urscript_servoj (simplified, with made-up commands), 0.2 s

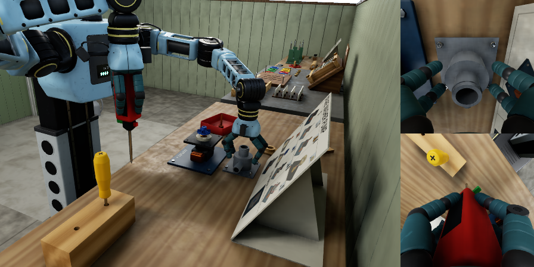R joints 130 70 -106 120 -66 101 95, 379 -270 1122, -1 3 -100, -71 71 3, 17, tips 19 -16 129, 19 17 130, -19 18 130, -19 -17 130. L joints 86 13 -101 62 -88 78 49, 562 65 891, 0 0 -100, 100 -1 0, 64, tips 19 40 123, 19 -40 124, -19 -40 124, -19 40 124. Torso joints 711. Base. Camera 762 -772 1326, -36 85 -39, 91 41 5
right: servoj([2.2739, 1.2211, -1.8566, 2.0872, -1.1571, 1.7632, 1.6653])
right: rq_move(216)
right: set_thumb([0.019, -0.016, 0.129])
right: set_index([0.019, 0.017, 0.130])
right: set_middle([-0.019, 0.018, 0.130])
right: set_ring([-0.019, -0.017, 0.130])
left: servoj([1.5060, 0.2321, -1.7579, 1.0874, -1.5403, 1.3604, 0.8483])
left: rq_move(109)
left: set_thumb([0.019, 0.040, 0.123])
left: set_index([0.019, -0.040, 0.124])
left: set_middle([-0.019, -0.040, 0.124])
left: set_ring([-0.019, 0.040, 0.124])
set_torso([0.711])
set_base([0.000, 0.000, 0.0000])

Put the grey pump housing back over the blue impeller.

right: servoj([2.2753, 1.2205, -1.8554, 2.0863, -1.1552, 1.7649, 1.6657])
right: rq_move(251)
right: set_thumb([0.018, 0.013, 0.112])
right: set_index([0.021, -0.025, 0.099])
right: set_middle([-0.019, -0.025, 0.099])
right: set_ring([-0.019, 0.025, 0.098])
left: servoj([1.4826, 0.2244, -1.7674, 1.0714, -1.5523, 1.3348, 0.8446])
left: rq_move(151)
left: set_thumb([0.019, 0.029, 0.114])
left: set_index([0.019, -0.030, 0.117])
left: set_middle([-0.019, -0.030, 0.117])
left: set_ring([-0.019, 0.030, 0.117])
